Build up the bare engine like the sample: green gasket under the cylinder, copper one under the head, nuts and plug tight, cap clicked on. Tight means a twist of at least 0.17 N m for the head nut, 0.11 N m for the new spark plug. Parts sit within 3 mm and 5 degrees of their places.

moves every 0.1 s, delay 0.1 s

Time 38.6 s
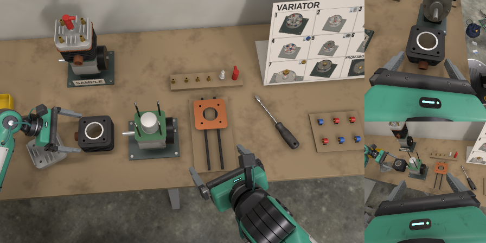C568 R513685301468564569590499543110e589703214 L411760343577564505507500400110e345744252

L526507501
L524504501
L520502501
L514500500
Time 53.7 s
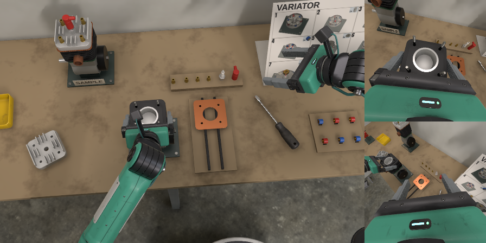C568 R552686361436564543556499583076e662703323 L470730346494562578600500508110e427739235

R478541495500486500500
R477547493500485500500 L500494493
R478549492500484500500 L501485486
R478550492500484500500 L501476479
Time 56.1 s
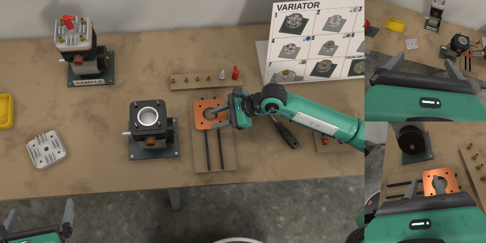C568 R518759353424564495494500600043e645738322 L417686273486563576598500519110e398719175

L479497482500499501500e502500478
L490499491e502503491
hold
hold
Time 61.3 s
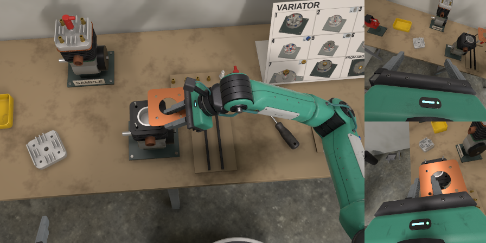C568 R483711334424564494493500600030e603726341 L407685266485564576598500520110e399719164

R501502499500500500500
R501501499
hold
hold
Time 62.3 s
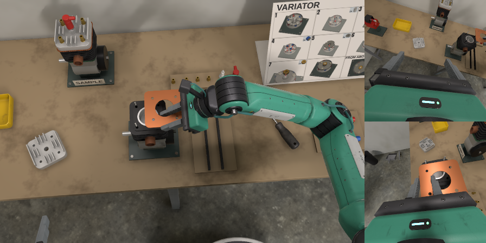C568 R479712334424564494492500600030e600726341 L407685266485564576598500520110e399719164

R475504497
R487507498
R497506499
hold
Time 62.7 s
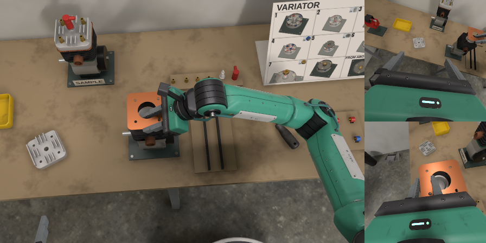C568 R468714333424565495492499600030e590726340 L407685266485564576598500520110e399719164

hold
hold
R501499500
R501501500
R501503500
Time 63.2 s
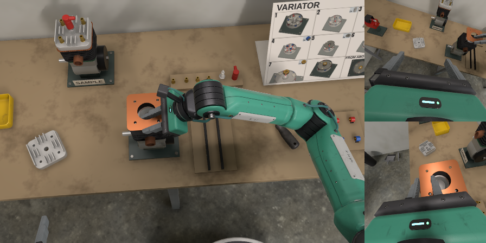C568 R468715333424564495493499600030e590727340 L407685266485564576598500520110e399719164

R502504500
R502504500
R502505499
R501505499
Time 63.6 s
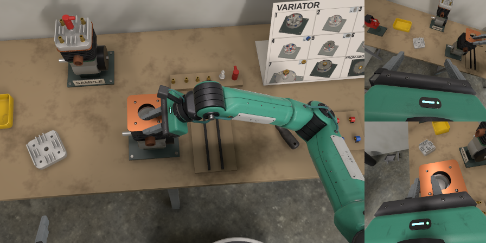C568 R468717333424564495493499600030e591728340 L407685266485564576598500520110e399719164

R501505500
R501504500
R502504500
R502504500
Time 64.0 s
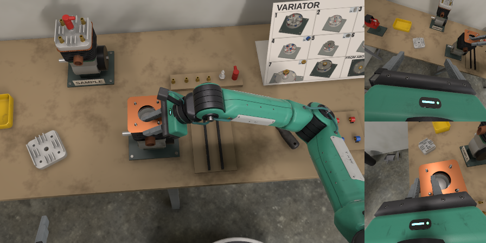C568 R468720333424564495492499600030e591729339 L407685266485564576598500520110e399719164

R502504500
R501504499
R501505499
R501505499
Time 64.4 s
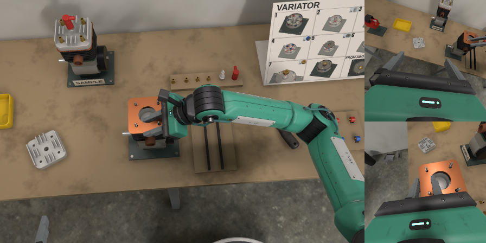C568 R468722333424564495493499600030e592730339 L407685266485564576598500520110e399719164

R502505500
R502504500
hold
hold
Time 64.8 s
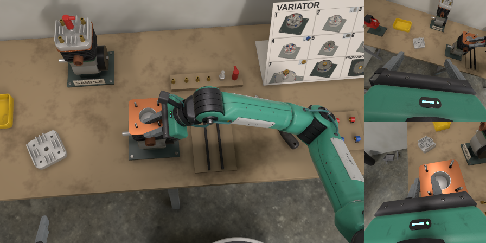C568 R468724333424564495493499600030e593732338 L407685266485564576598500520110e399719164

R501499500
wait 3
R502499499500500500515 L499506507500499500500
R501499499500500500512 L497515515500497500500
R501500500 L494527524500496500500
R502499500 L492536529500495500500
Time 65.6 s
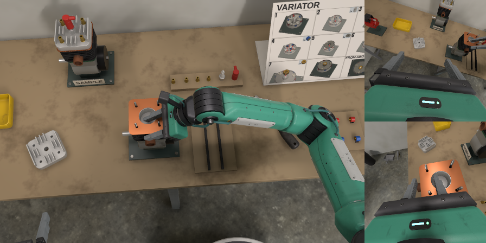C568 R468724333424564495492499600042e593732338 L406688269483564575598500521110e399720166

R506492500 L491543531500494500500
R510483500 L491545531500493500500
R515475501 L491547530500493500500
R519471502 L491547530501494500500
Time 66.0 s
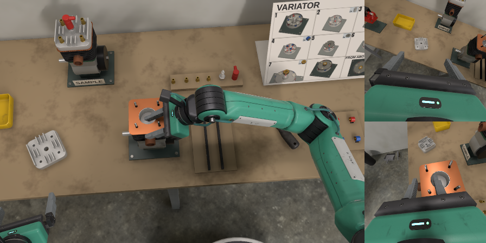C568 R469722333424564495492499600042e593730339 L403703280479564574596500528110e401729170

R524468504500503500500 L492547530501494500500
R529469508500507500500 L491547530500493501500
R537471512500510500500 L491547529500493501500
R543474515500512500500 L491547529500494500500
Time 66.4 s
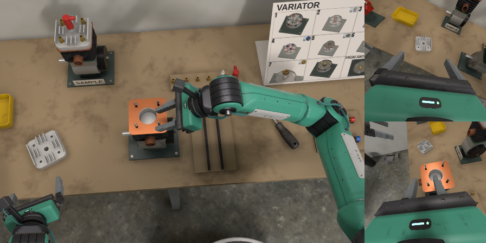C568 R479709335424564498497499600042e599724341 L398726294471564571593500538110e406739176

R546476517500513500500 L491547529500494500500
R547478517500514500500 L490547529501494500500
R548480517500514500500 L490546528501495500500
R549481517500513500500 L491543526500496501500
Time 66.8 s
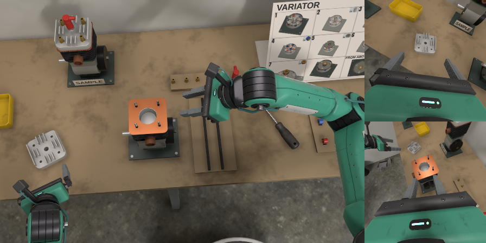C568 R497699342424564512516499599042e614718342 L394746306465564568589500545110e412748184

R549481518500513500500 L492533521
R549482518500513500500 L494523515
R550483517500514500500 L495513509
R550484517500514500500 L497508505
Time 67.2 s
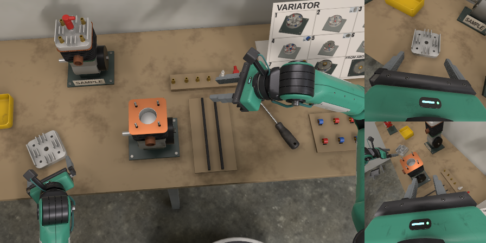C568 R515693348427564525532499595042e630713339 L391760315462564567587501548110e416753190

R550485517499513500500 L498504503
R550487517499512500500 L499503502
R548491516500510500500 L499502501
R545494514500507499500
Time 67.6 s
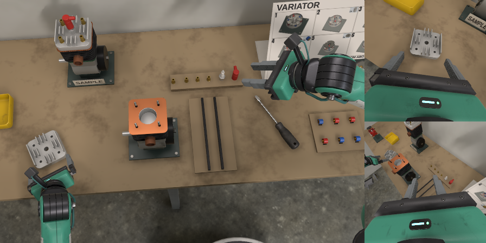C568 R536686356433564538550500587042e648708332 L390763317462564567587501548110e417754191

R535497511500504499500
R524499507 L500500500
R512500503
hold
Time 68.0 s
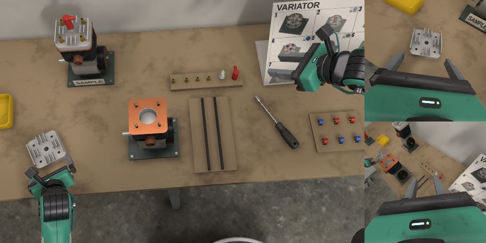C568 R553685362437564544557500582042e662703323 L390764318462564567587501548110e417754191

hold
hold
hold
L500498498
hold
